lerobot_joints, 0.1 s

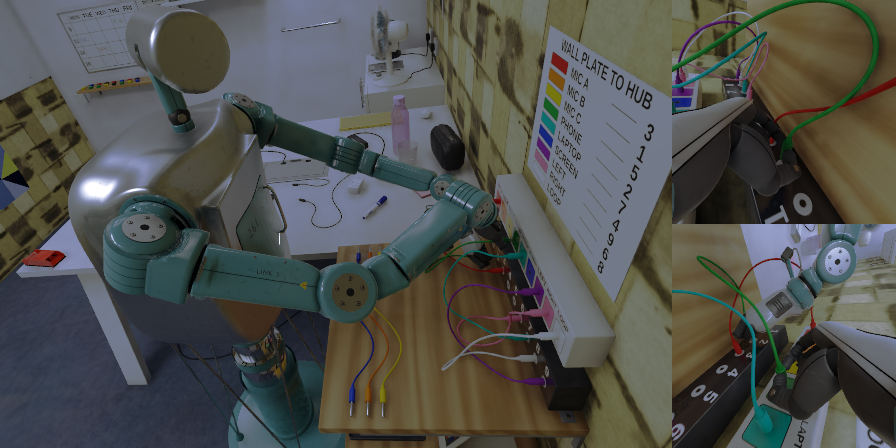R joints 65 -1 -51 56 49 -56 -66, 642 47 175, 60 -8 -80, -3 99 -12, 2, tips 18 34 107, 19 57 108, 7 45 63. L joints 56 20 -58 51 79 -40 -96, 642 143 33, 59 8 -80, 3 99 12, 2, tips 19 -34 107, 19 -57 108, 6 -45 63. Torso joints 355. Base. Camera 415 -629 778, -16 78 -60, 98 8 -15
{"right_j1.pos": 65.3, "right_j2.pos": -1.2, "right_j3.pos": -50.9, "right_j4.pos": 56.5, "right_j5.pos": 48.9, "right_j6.pos": -56.3, "right_j7.pos": -65.7, "right_grip.pos": 2, "right_thumb_x.pos": 18.4, "right_thumb_y.pos": 34.4, "right_thumb_z.pos": 107.1, "right_index_x.pos": 18.7, "right_index_y.pos": 57.4, "right_index_z.pos": 108.3, "right_middle_x.pos": 6.7, "right_middle_y.pos": 45.3, "right_middle_z.pos": 62.6, "left_j1.pos": 56.0, "left_j2.pos": 20.1, "left_j3.pos": -58.2, "left_j4.pos": 51.3, "left_j5.pos": 78.9, "left_j6.pos": -40.2, "left_j7.pos": -96.3, "left_grip.pos": 2, "left_thumb_x.pos": 19.4, "left_thumb_y.pos": -33.9, "left_thumb_z.pos": 107.5, "left_index_x.pos": 18.5, "left_index_y.pos": -56.9, "left_index_z.pos": 107.9, "left_middle_x.pos": 6.2, "left_middle_y.pos": -45.0, "left_middle_z.pos": 62.6, "t1.pos": 355.2, "forward.pos": 0.0, "left.pos": 0.0, "turn_left.pos": 0.0}

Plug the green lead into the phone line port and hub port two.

{"right_j1.pos": 66.0, "right_j2.pos": -1.9, "right_j3.pos": -50.6, "right_j4.pos": 54.2, "right_j5.pos": 49.7, "right_j6.pos": -55.6, "right_j7.pos": -67.1, "right_grip.pos": 0, "right_thumb_x.pos": 20.3, "right_thumb_y.pos": 57.8, "right_thumb_z.pos": 91.3, "right_index_x.pos": 23.4, "right_index_y.pos": 35.4, "right_index_z.pos": 91.2, "right_middle_x.pos": 6.7, "right_middle_y.pos": 45.3, "right_middle_z.pos": 62.5, "left_j1.pos": 56.8, "left_j2.pos": 18.9, "left_j3.pos": -57.6, "left_j4.pos": 48.5, "left_j5.pos": 80.0, "left_j6.pos": -40.4, "left_j7.pos": -98.4, "left_grip.pos": 0, "left_thumb_x.pos": 21.4, "left_thumb_y.pos": -57.9, "left_thumb_z.pos": 91.4, "left_index_x.pos": 23.9, "left_index_y.pos": -35.8, "left_index_z.pos": 91.9, "left_middle_x.pos": 6.2, "left_middle_y.pos": -45.0, "left_middle_z.pos": 62.0, "t1.pos": 355.2, "forward.pos": 0.1, "left.pos": 0.1, "turn_left.pos": 0.0}
